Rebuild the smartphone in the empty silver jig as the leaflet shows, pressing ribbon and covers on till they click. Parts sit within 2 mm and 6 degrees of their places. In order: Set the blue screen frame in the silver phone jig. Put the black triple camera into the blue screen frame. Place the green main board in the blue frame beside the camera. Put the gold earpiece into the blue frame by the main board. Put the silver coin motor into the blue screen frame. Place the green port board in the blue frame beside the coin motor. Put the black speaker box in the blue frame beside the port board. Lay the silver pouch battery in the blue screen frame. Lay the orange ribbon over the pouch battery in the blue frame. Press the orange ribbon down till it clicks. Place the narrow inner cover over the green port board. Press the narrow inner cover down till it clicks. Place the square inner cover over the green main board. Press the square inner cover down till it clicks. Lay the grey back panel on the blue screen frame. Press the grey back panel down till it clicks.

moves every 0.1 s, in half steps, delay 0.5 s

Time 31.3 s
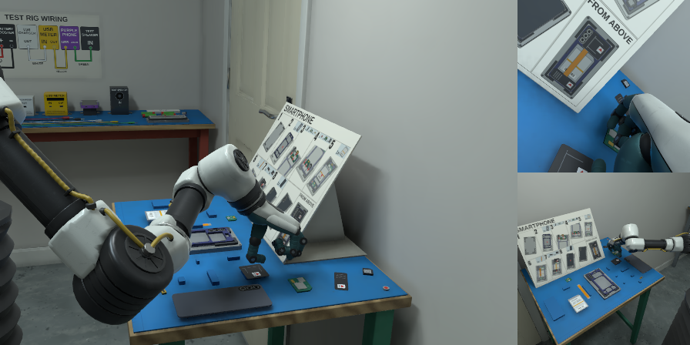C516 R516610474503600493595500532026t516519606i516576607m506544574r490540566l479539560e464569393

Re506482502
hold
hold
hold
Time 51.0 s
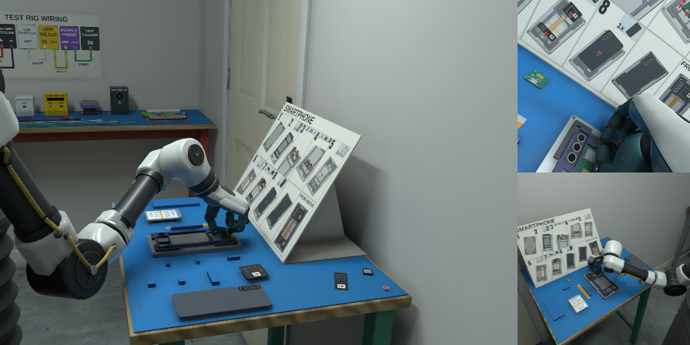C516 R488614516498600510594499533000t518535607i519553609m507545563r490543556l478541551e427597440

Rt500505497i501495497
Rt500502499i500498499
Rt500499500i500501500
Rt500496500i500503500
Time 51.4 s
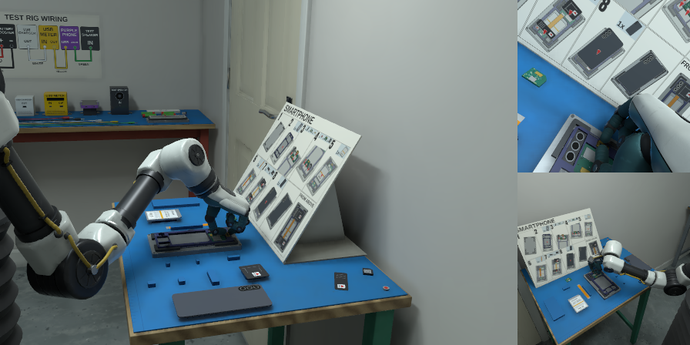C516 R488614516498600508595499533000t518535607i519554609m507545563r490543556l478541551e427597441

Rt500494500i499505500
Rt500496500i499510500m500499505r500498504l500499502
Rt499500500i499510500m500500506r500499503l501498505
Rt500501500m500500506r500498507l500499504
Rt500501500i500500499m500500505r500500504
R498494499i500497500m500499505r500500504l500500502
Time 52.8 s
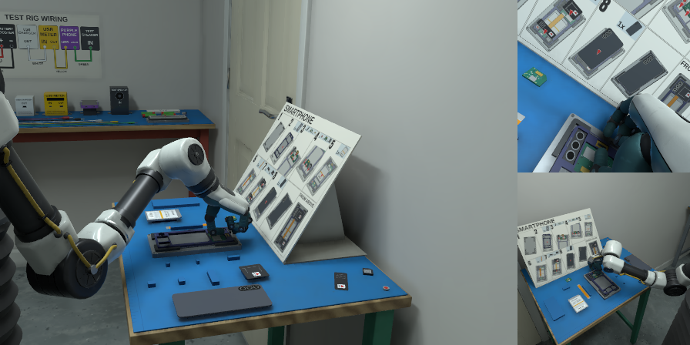C516 R488613516498600508594499533007t518531606i518563608m507544574r490541564l478540557e426597441

hold
hold
R507488485500502500500t500497500i500503500
R521480468502504501500
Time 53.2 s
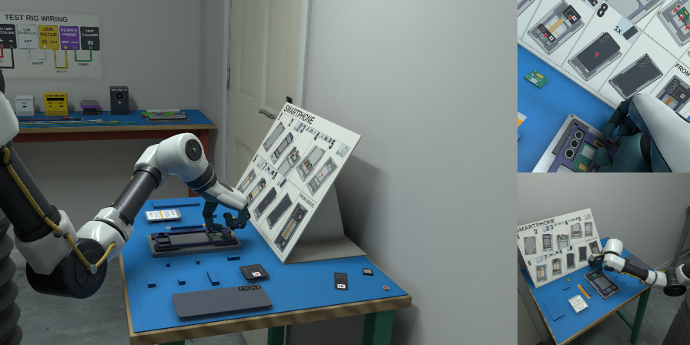C516 R487611515498600508594499533007t518531606i518562608m507544574r490540566l479540559e426597441

R540480442504510501500t500498500
R556486419504514501500
R566492407504518501500
R570494408506520502500
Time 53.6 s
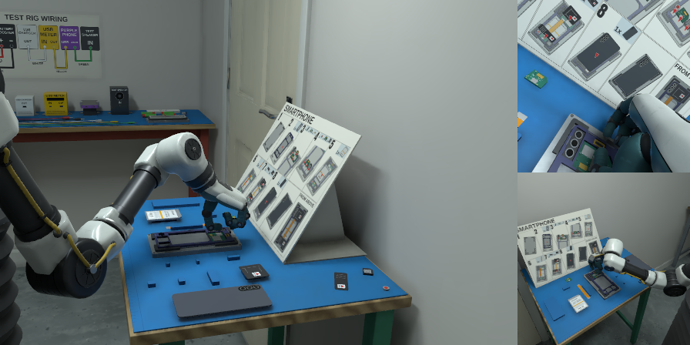C516 R487610514498600508595499532008t518531606i518563608m507544574r490540566l479540559e427597440

R577496415509522502500
R586496423507524501500
R593498434507524501500
R600500444507524501500
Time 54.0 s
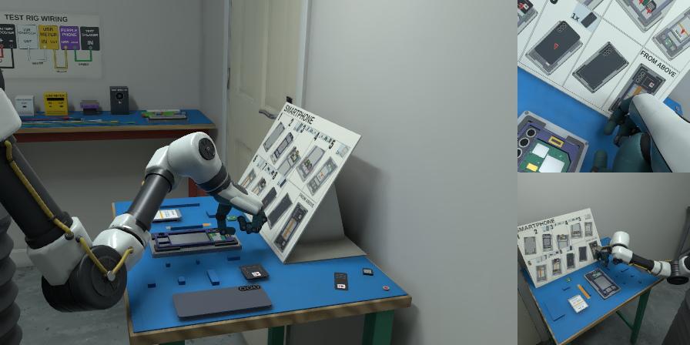C516 R499608499498599511597499523011t518529606i518565608m507544574r490540566l479540559e443593421

R605500454508524499500
R607500464508522499500
R611500469507522498500
R608502472507520498500
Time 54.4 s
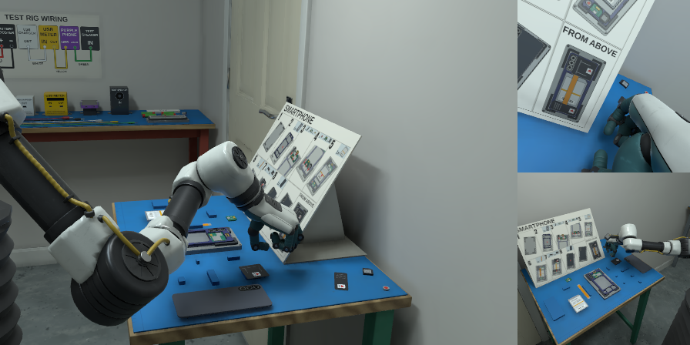C516 R518608482499599517600500506011t518529606i518565608m507544574r490540566l479540559e462574398

R596502475504516498500
R578502481503510497500
R551500488501506498500
R526498493500504497500
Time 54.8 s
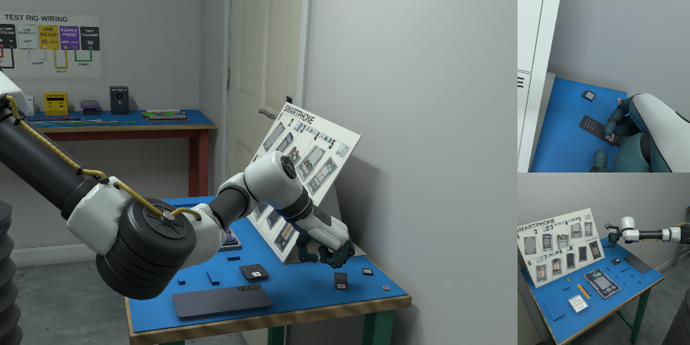C516 R542609474502597523599500489011t518529606i518565608m507544574r490540566l479540559e469566398

R510498498
hold
hold
hold
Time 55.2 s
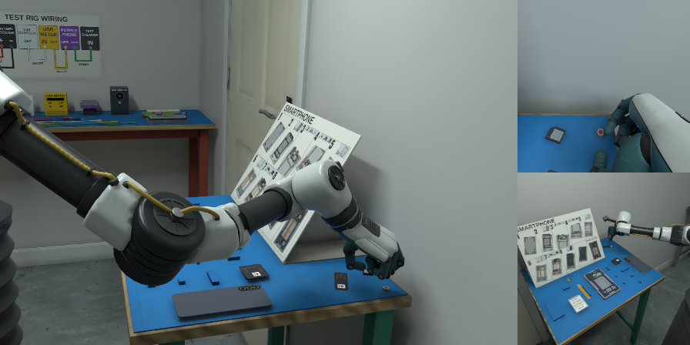C516 R560610469504597526598501480011t518529606i518565608m507544574r490540566l479540559e470567409

R506502499
R514510501
R516522503
R509528502
R503522500500500500500
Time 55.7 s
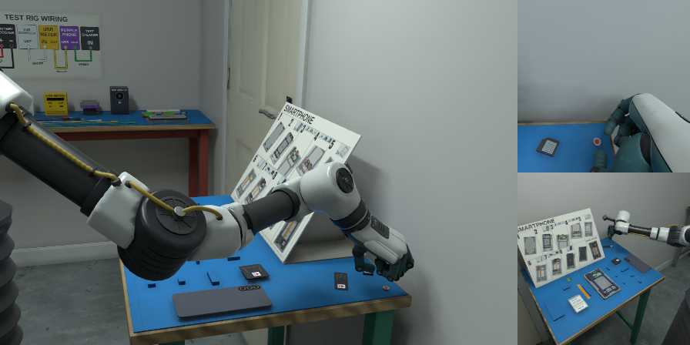C516 R562610469506597525598500479011t518529606i518565608m507544574r490540566l479540559e470567411

R498512499
R497504497
R496500499
hold
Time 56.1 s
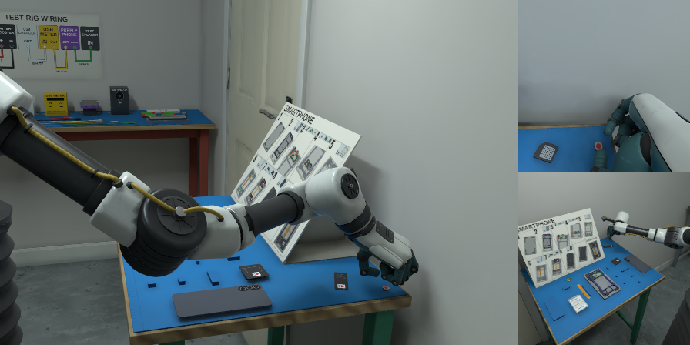C516 R565614469505597525598500479011t518529606i518565608m507544574r490540566l479540559e469569417

hold
hold
hold
hold
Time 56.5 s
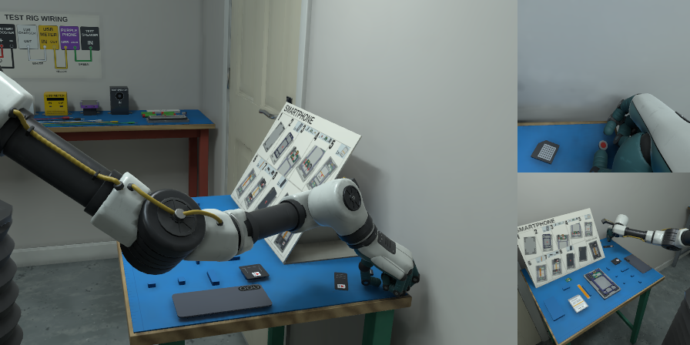C516 R565617469505597525598500479011t518529606i518565608m507544574r490540566l479540559e469570418

R497494497
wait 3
Rt500505500i500495500
R496496499
Ri501495500
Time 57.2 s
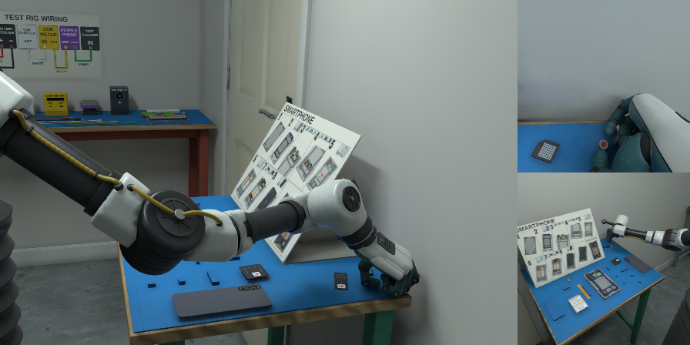C516 R565618469505597525598500479011t518529606i518565608m507544574r490540566l479540559e469570418

Ri501495500
Rt500501500i501495500
Rt500502500i500495500
Rt500503500i500495500
Rt500500499i500498499
Rt500503498i501496497m500500499r500501498l500500499
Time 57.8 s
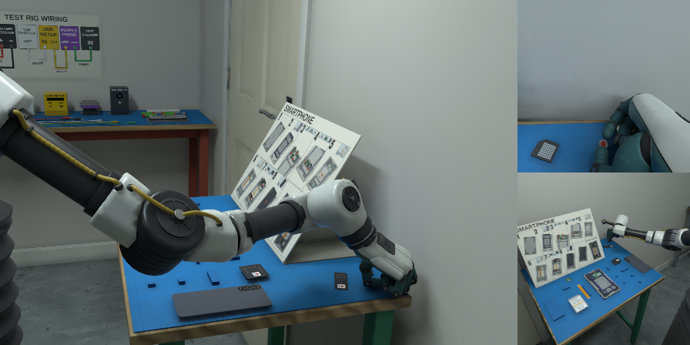C516 R565618469505597525598500479004t518533606i518560608m507544574r490540566l479540559e469570418

Rt500505496i501494495m500500497r500500497l500500497
Rr500500497
Rt501507496i502493496m500500497r500500497l501500498
Rt501507497m500500497r500500497l501501498
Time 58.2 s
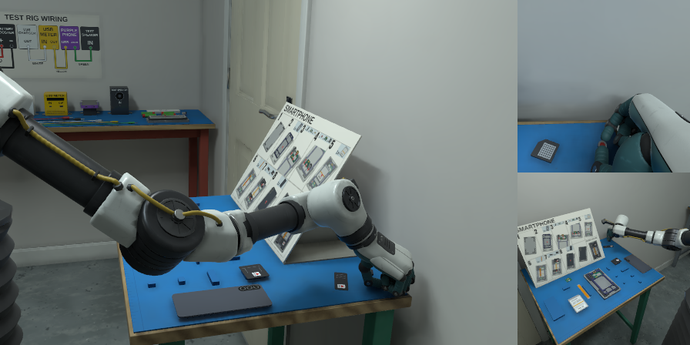C516 R565618469505597525598500479001t518534607i518556609m507544574r490540566l479540559e469570418

Rm500500497r500500497l501501498
Ri500493496m500500497r500500497l500500498
R497492500m500500497r500501497l500500498
R497484500
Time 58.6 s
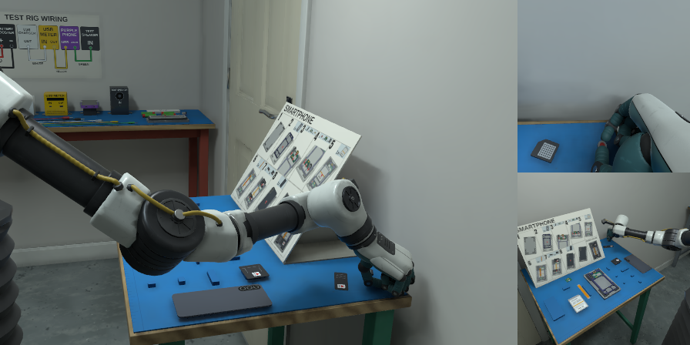C516 R565618469505597525598500479001t518534606i519556608m507544571r490540563l479540557e469570418

R487468500498496499500m500500497r500501498l500501498
R466452503496488499500
R440450510491476498500
R410462519486466499500m500501499r499501499l500501499
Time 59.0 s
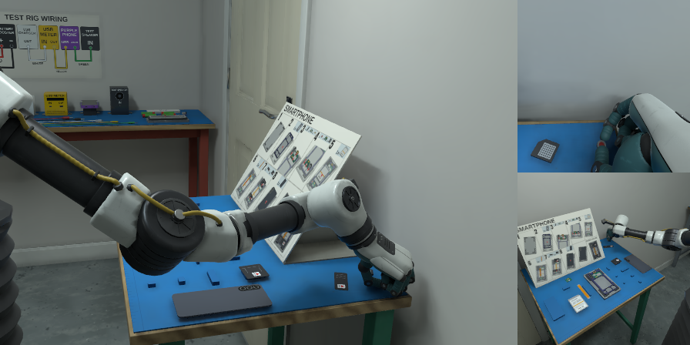C516 R565618469505597525598500479001t518534607i519556608m507544567r490540559l479540554e469570418

R393478524482458500500
R389490525479452501500
R390496527479448501500
R394498525479448504500
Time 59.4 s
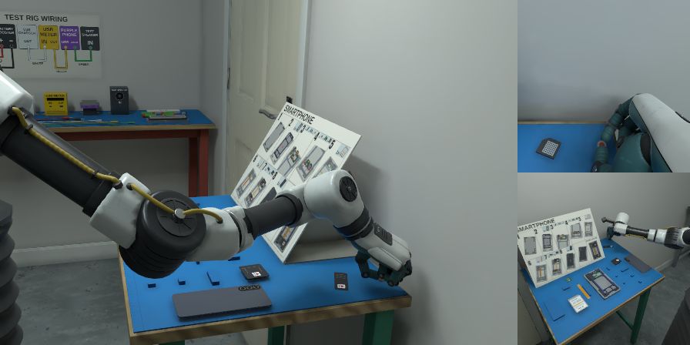C516 R561611470505597523599499485001t518534607i519556608m507544564r490541557l478541552e470567408

R394496525479444506500
R397496525481444508500
R397498525484442507500
R397498525487440510500
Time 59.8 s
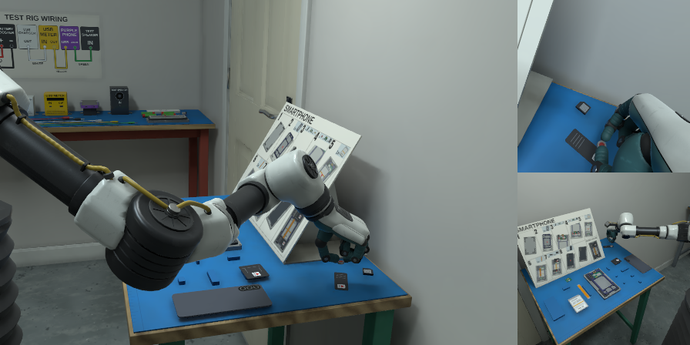C516 R538607475501599510598497517002t518534607i519556608m507545563r490542556l478542551e470562395

R399496523491442511500
R397498525494440511500
R397498525497440510500
R396498529501440511500
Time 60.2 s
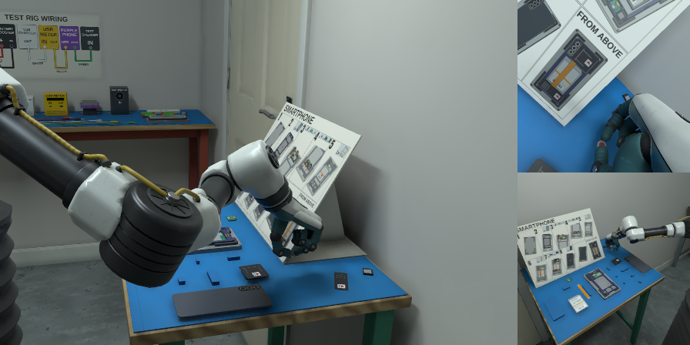C516 R516607479497600495583506555002t518534607i519556608m507545563r490542556l478542551e471558391

R398498533506442512500
R402498538510446510500
R405498547511448509500
R408498559514448509500
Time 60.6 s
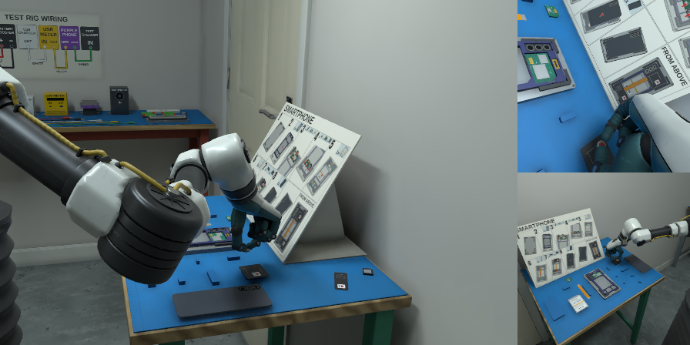C516 R494608484494599486551515585002t518534607i519556608m507545563r490542556l478542551e470559390

R418498572513454506500
R427500583513458503500
R440500577512466502500
R457504555509478502500
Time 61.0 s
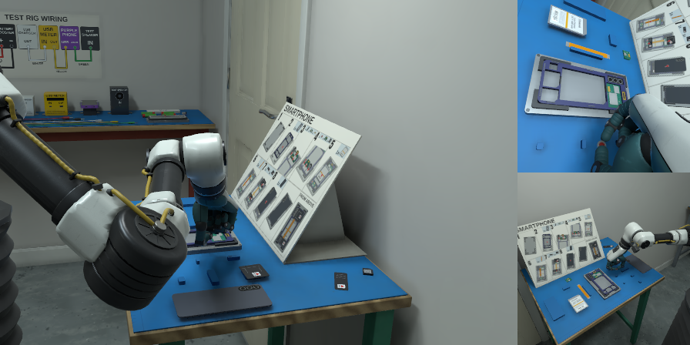C516 R472608491493599488511513599002t518534607i519556608m507545563r490542556l478542551e460576397

R475506531504488501500
R488508511
R496506502
hold
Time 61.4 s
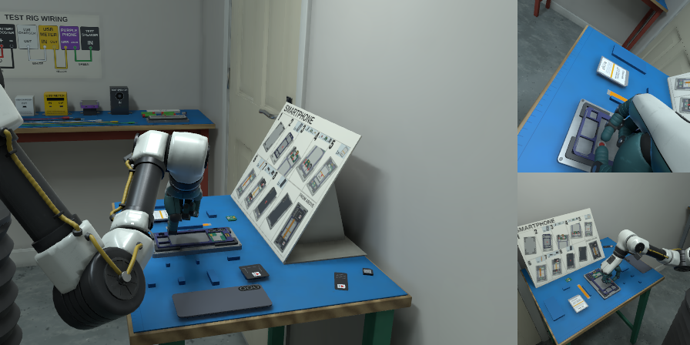C516 R455608507492600495477503597002t518534607i519556608m507545563r490542556l478542551e441594421

hold
hold
hold
hold
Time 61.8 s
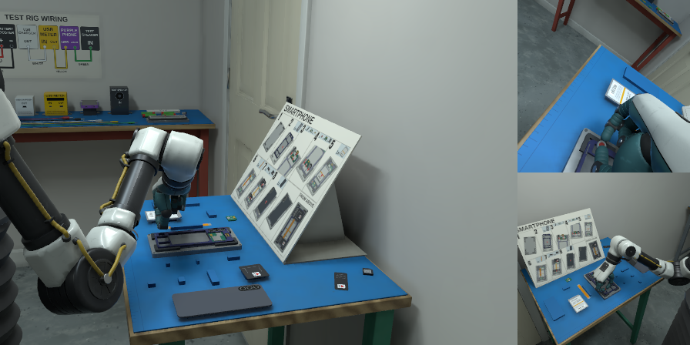C516 R451610513492600497469500595002t518534607i519556608m507545563r490542556l478542551e436596427

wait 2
R502500501
R503502503
R503506503t500508496i501493497r500501499
R502508501
R499508502
R497506500
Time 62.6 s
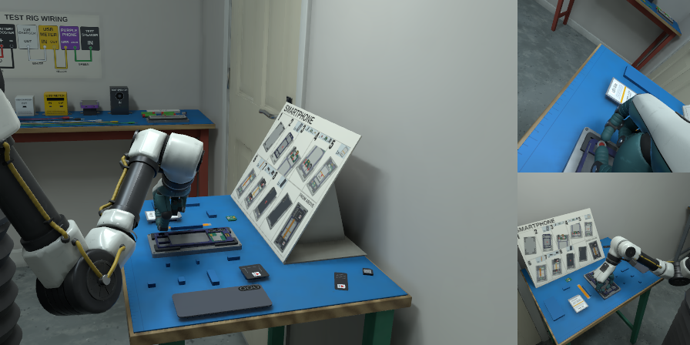C516 R451610514492600497469500595002t518534607i519556608m507545563r490542556l478542551e436596427

R497504497
R497502495
R495502496
R494500501
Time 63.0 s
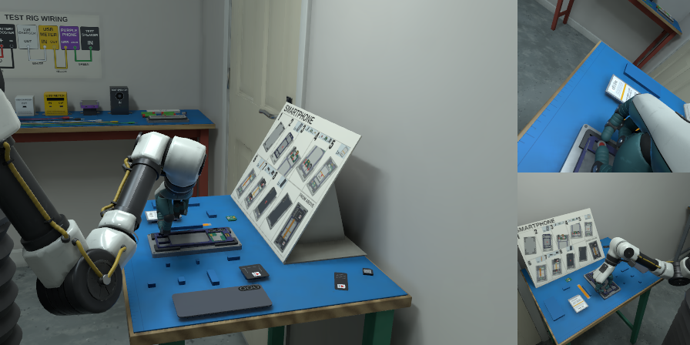C516 R452613514492600497469500595001t517534607i518556609m507545563r490543556l478542551e436596427

R494500501499500502500
R494500498
R497500497497500503500
hold
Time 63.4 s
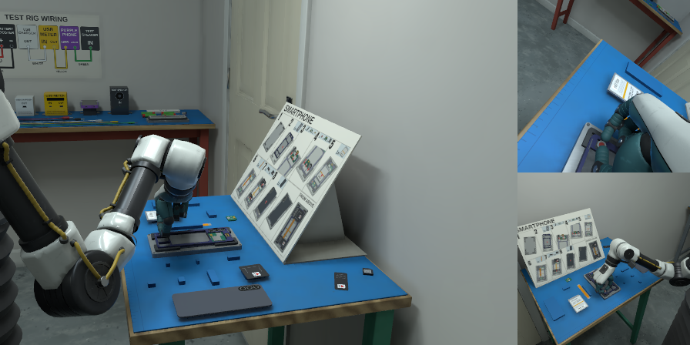C516 R452614514492600498469500595001t517534607i518556609m507545563r490543556l478542551e435596426

hold
Rt500505497i501495497
Rt500502499i500498499
Rt500499500i500501500
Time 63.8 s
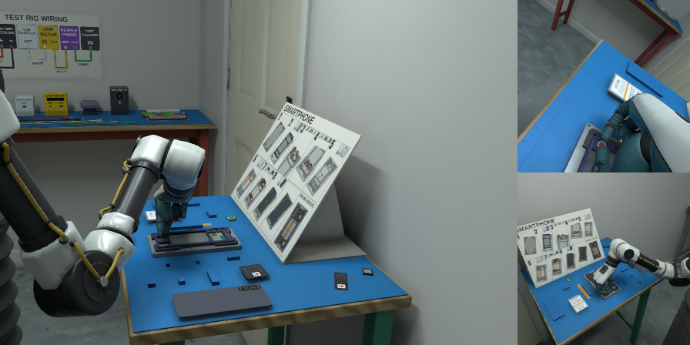C516 R452614514490599497469500595001t517534607i518556609m507545563r490543556l478542551e436596426

Rt500496501i499503500
Rt500494501i499506500
Rt501496500i499510500m500499505r500499504l501498503
Rt501500499i499509500m500498507r500499503l500499503
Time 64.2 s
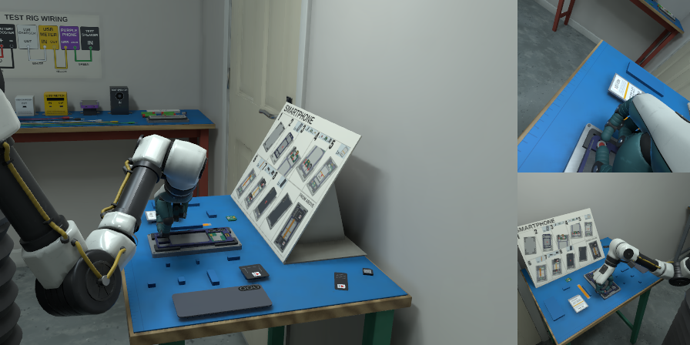C516 R452614514490599496469500595002t517534607i518556609m507545563r490543556l478542551e436596427

Ri499504500m499498507r500498506l500499504
Ri500499500m499500506r500499504l500499502
Rl500500502
R497494500502500501500r500500502l500500502
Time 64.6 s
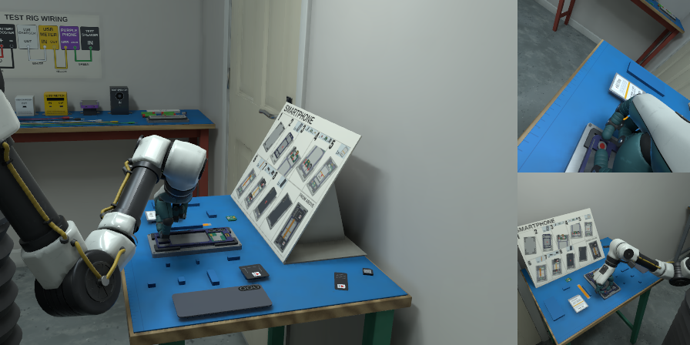C516 R451614513490599496469501595009t517529607i518562608m507545564r490542557l478542552e436596426

R498490499m500500501r500500502
R499488494m500500501r500500502l500500502
R499486494i500499500r500500502
R499486494r500500502l501500501
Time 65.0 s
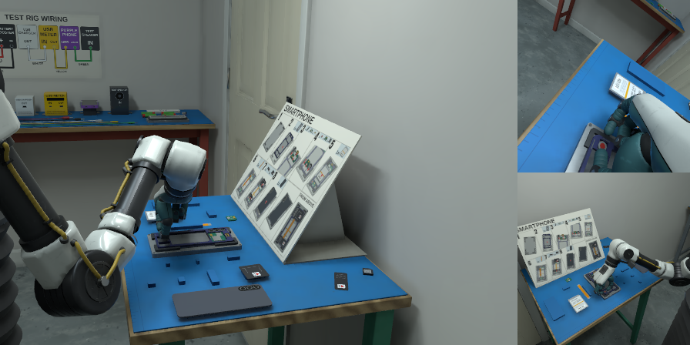C516 R451614513490599496469501595009t518530606i517565608m506543573r490541562l478540556e436596426

R498488496
R498492496l501499501
R500494497
hold
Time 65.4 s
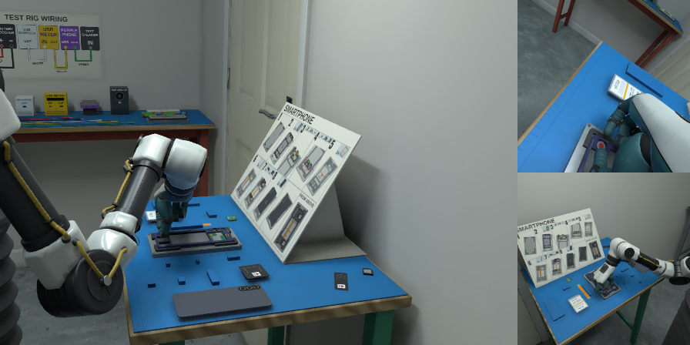C516 R452612513489599497469500595009t518530606i518565608m506543574r490541565l478540558e437595425

R497496500
hold
R499496502t499494500i499505499
R510490510t499490501i499509499
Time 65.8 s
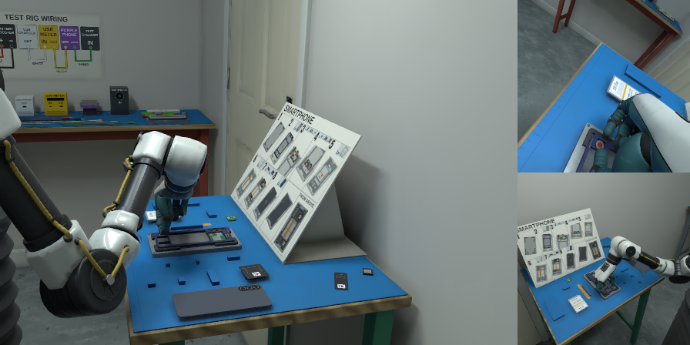C516 R452611512489599497469500595008t518530606i518564608m506543574r490540566l479540559e439595424

R524484525500500497500t499491501
R547486546501500496500t499495500
R565492566502498494500
R577498576502498491500
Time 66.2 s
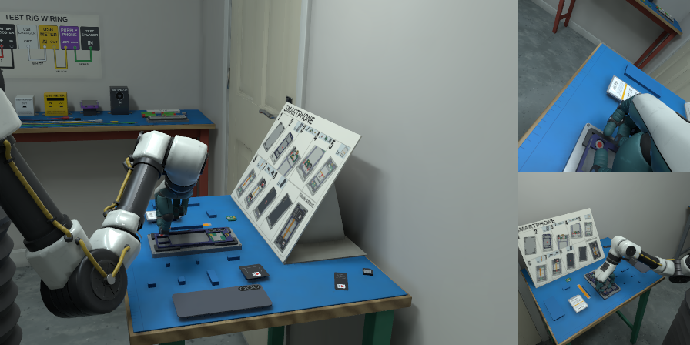C516 R452611512489599497469500595010t518529606i517565608m506543574r490540566l479539559e439595425

R580500579502498491500
R579500580505498491500
R579500577505498491500
R568500568504498493500
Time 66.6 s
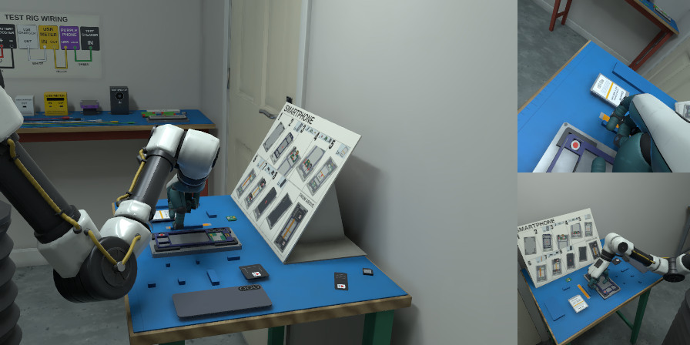C516 R462609522492600497469500595023t516520607i517573607m506543574r490540566l479539559e442591436

R555500556504500493500
R536500535
R519498518501500496500
R505496507
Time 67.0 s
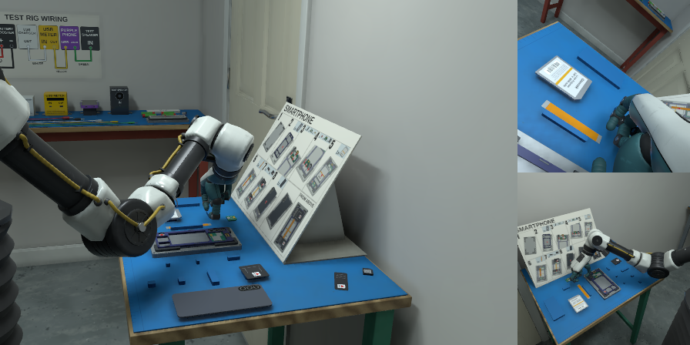C516 R480610539497600499467500594023t516520607i517573607m506543574r490540566l479539559e446580456

hold
hold
R492504506501502498500
R489510514500504500500
